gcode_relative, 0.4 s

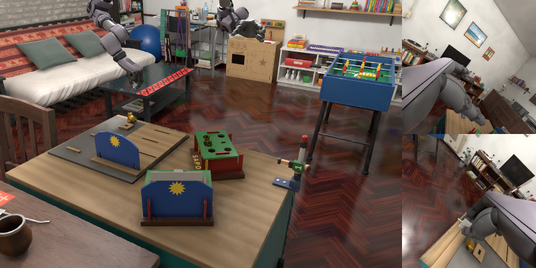R 192 -260 942, 0 0 -100, 50 87 0, 8, tips 15 32 125, 21 56 125, 5 54 126, -12 43 56, -28 40 51. L 432 186 1213, 83 -52 -18, -55 -81 -21, 96, tips 15 12 123, 26 -105 124, 5 -106 125, -16 -106 122, -40 -102 103. Base. Camera 1665 -447 1443, -84 30 -46, 32 95 2

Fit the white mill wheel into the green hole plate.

T1 G91 G1 X0.0 Y0.0 Z0.0 A0.0 B0.0 C0.0 S0.0
M100 (base) 109.2 35.2 9.1
